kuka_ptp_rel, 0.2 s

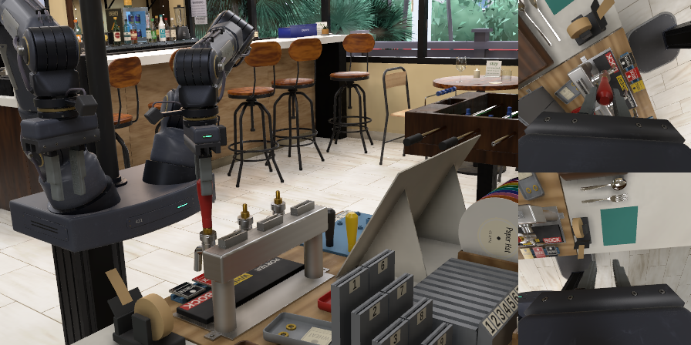R joints 1 15 -22 86 -14 73 -19, 430 -413 311, 0 0 -100, 0 -100 0, 30. L joints -30 61 28 59 -37 82 -64, 476 -152 260, 0 0 -100, -84 55 0, 28. Torso joints 573. Base. Camera 1292 -951 579, -63 74 -25, 77 64 -4

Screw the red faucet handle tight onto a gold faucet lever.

L: PTP_REL {A1 1.63, A2 1.13, A3 4.01, A4 -0.52, A5 -3.07, A6 1.72, A7 -24.17}
L: GRIP(1.3)
